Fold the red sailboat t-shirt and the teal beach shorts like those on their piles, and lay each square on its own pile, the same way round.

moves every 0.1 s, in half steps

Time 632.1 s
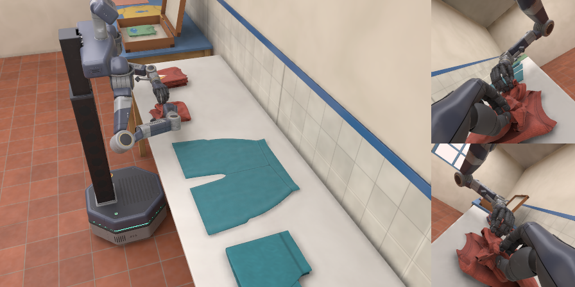C538 R430793690480579559487439578000t517543622i521557625m504557624r488554622l473555610e394761587 L418793723521579442463561570000t517457623i521443626m504444624r487448622l472446609e327770794

R494500494502492494500 L491502503502508494500
R494502494502490494500 L491502503502510494500
R496502492502490492500 L492502504502508494500
R496500492502492492500 L491500501502508494500
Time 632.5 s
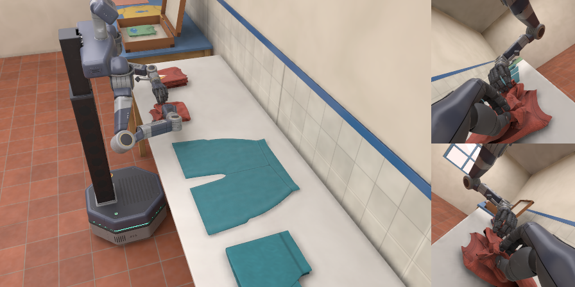C538 R429794688480579559478438576000t517543622i521557625m504557624r488554622l473555610e394762587 L416794724520579442470562573000t517457623i521443626m504444624r487448622l472446609e328770794

R494500494502492494500 L491500501504508493500
R494500494502492494500 L491500501504508495500
R496502494502494494500 L493500502501508496500
R496502494501494496500 L495502503501506496500
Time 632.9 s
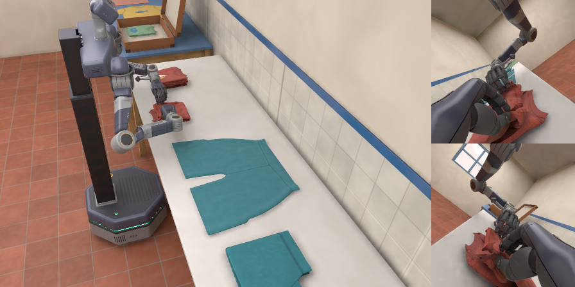C538 R428794687480579559472438573000t517543622i521557625m504557624r488554622l473555610e395762587 L415794724520579442477561575000t517457623i521443626m504444624r487448622l472446609e328770794

R497500497
hold
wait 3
R497502501498500499500 L496500499
R496504501496500499500 L494504498504500499500
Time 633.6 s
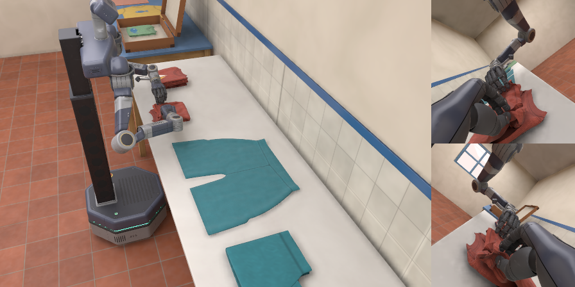C538 R428794687480579558471439573000t517543622i521557625m504557624r488554622l473555610e395762587 L415794724520579442477561576000t517457623i521443626m504444624r487448622l472446609e328770794

R494506500494500498500 L495506496506500500500
R494506500495500496500 L495506496506500502500
R493506502495500496500 L495506496506500502500
R493506502494500498500 L495506496506500502500
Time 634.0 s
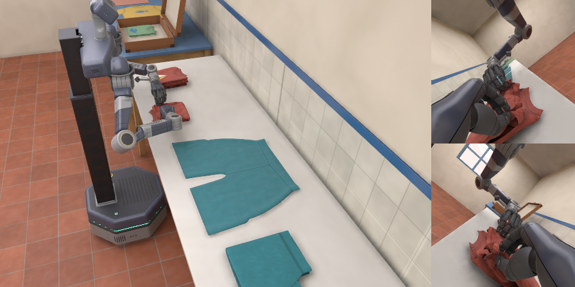C538 R427796687481582555470442576000t517543622i521557625m504557624r488554622l473555610e395761586 L414796724519582446477558578000t517457623i521443626m504444624r487448622l472446609e328769795

R493506502494500498500e508490494 L495508496506500502500
R493506502494500498500 L495508496506500502500
R494506500494500498500 L495506496506500502500
R494506500494500498500 L497504497
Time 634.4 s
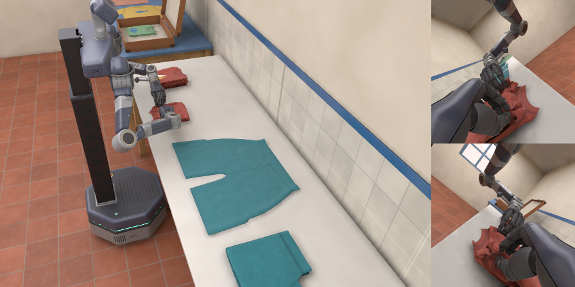C538 R426797687482584551469446578000t517543622i521557625m504557624r488554622l473555610e397759586 L413798723518584449476554581000t517457623i521443626m504444624r487448622l472446609e329768796

L496502499502500501500
L498500499
hold
hold
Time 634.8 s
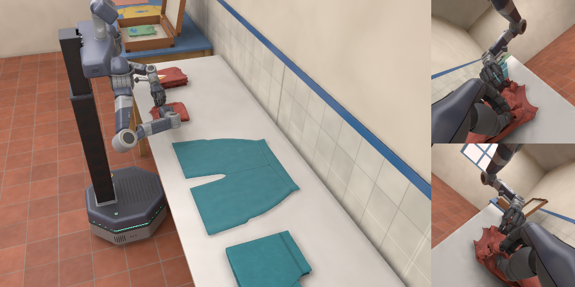C538 R426798687482585550469447579000t517543622i521557625m504557624r488554622l473555610e397759585 L413798723518585450475553581000t517457623i521443626m504444624r487448622l472446609e329768797

R501498498 L497498501m500503499
L497498503t500493498i499507498m500502500r500498500l500498500
R499496497t500505499i499495499m500498500r500501500l500502500 L497496503t499502501i499502499m500499501r500495500l500495500
R499496496t499496501i499500500m500502501r500505500l500506500 L497496503t499510502i500497500m500496501r500492499l499492500
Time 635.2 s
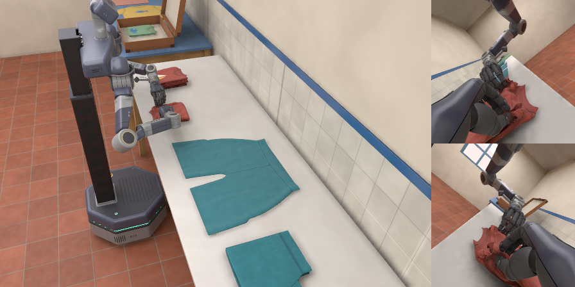C538 R426797687483585550469447579000t517542622i521558625m504557625r488554622l473556610e397759585 L413798724518585450476553581001t516459623i521443626m504443625r487445622l472442609e329767797

Rt498490502i500503500m500504501r500508500 Lt499511501i500496499m500495500r500492500l500493500
R499498497t498489502i500505500m500505500r500507500l500506500 L497498501i500496500r500495500
R499496497t499490501i500506500m500505500r500506500l500506500 L497496503t500506500i500495500m500496500r500495500l501495500
R499496496m500504500r500504500l500505500 L498496506t500504500m500496500r500496500
